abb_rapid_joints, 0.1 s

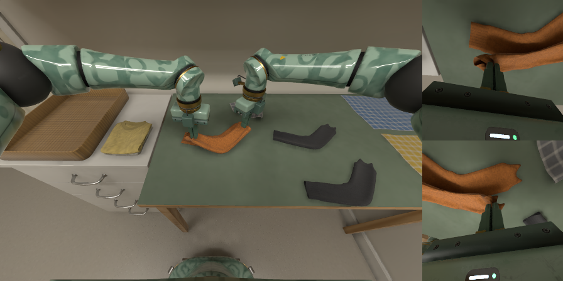R joints 114 22 -111 77 -103 91 -19, 594 -131 876, -1 1 -100, 69 -72 -2, 2. L joints 115 17 -109 88 -103 90 -149, 536 61 877, -2 -1 -100, -16 -99 1, 2. Torso joints 224. Base. Head 0 50. Camera 193 0 1253, 64 0 -77, 0 -100 0
T_ROB_R: MoveAbsJ [113.6,22.5,-110.5,77.2,-102.5,90.6,-19.3], vmax, fine, tool0;
T_ROB_R: g_MoveTo 2.2;
T_ROB_L: MoveAbsJ [114.7,17.5,-109.0,87.8,-103.5,89.6,-149.1], vmax, fine, tool0;
T_ROB_L: g_MoveTo 2.0;
Set_torso [224.4];
Set_base [0.0,0.0,0.0];
Set_head [0.0,50.1];

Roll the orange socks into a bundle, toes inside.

T_ROB_R: MoveAbsJ [112.6,20.2,-110.6,72.3,-101.9,90.8,-22.3], vmax, fine, tool0;
T_ROB_R: g_MoveTo 0.6;
T_ROB_L: MoveAbsJ [113.9,16.8,-109.5,84.4,-103.2,89.4,-151.7], vmax, fine, tool0;
T_ROB_L: g_MoveTo 0.4;
